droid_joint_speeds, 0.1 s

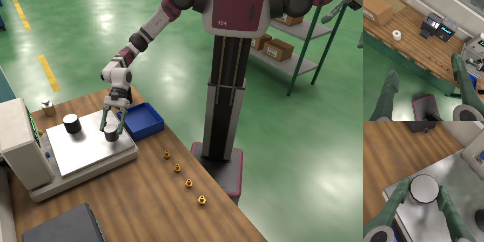R joints 2 44 81 -128 36 -10, 504 -402 987, 76 0 -64, 0 -100 1, 51. L joints 14 118 109 -49 44 23, 439 273 1406, 68 -37 -63, -8 -89 44, 100. Torso joints 922. Camera 1124 7 1656, -73 -16 -67, -22 98 0

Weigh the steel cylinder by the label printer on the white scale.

[-0.04, -0.10, -0.14, 0.07, -0.14, -0.20, 0.58, 0.02, 0.00, 0.01, -0.01, 0.01, 0.02, 0.00, 0.000]
